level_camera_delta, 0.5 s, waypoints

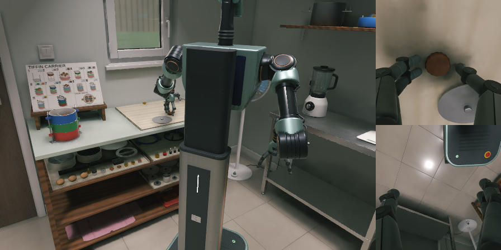R 448 671 1102, 0 100 0, -90 0 44, 126, tips 0 -75 146, 12 74 147, -12 74 147. L -112 636 1793, 0 100 0, 56 0 -83, 55, tips 0 37 145, 12 -36 147, -12 -35 146. Base. Camera 1465, 1 38 93, 100 -3 0

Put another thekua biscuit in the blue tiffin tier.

R500500500i500500500m500500500 L500500500500500500476t500487499i500512500m500512500 B500500500
